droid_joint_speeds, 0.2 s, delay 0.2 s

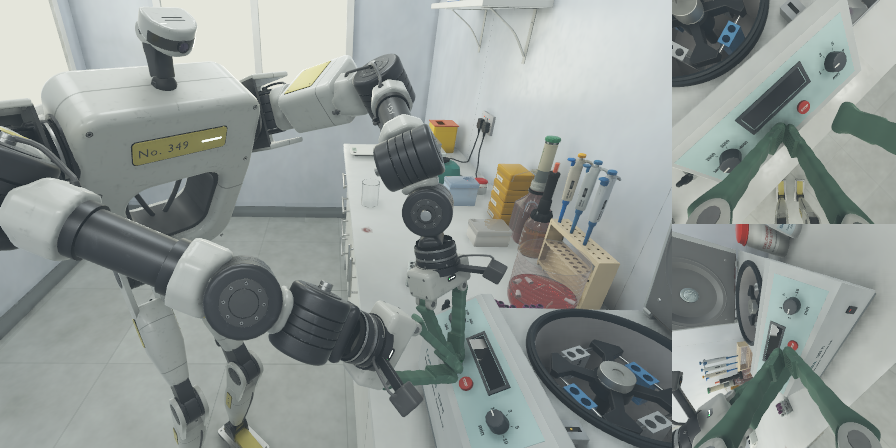R joints 129 11 -130 69 -1 17 -173, 786 45 227, 39 72 -57, -5 -60 -80, 0. L joints 133 6 -120 64 -60 12 143, 760 114 185, 35 -3 -94, -15 -99 -2, 0. Torso joints 492. Camera 935 -354 674, -61 64 -48, 72 70 2

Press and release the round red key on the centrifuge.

[0.14, 0.20, -0.03, 0.08, -0.01, 0.18, -0.04, 0.68, 0.23, 0.17, 0.19, 0.40, -0.22, -0.02, 0.15, 0.68, 0.001]
